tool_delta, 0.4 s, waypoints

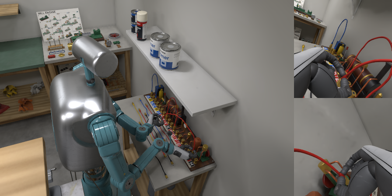R 305 1052 778, 82 31 49, 51 3 -86, 0, tips 17 35 106, 19 56 108, 6 45 63. L 131 1013 977, 86 38 35, 37 2 -93, 0, tips 17 -36 106, 20 -56 108, 7 -45 62. Base. Camera 1131, 2 65 76, 100 -3 0

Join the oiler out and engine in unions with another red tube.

R501500503501500501501t501503499i501496497m500500501 L499501501500495497500t501497499i500505497m500500500 B500500500
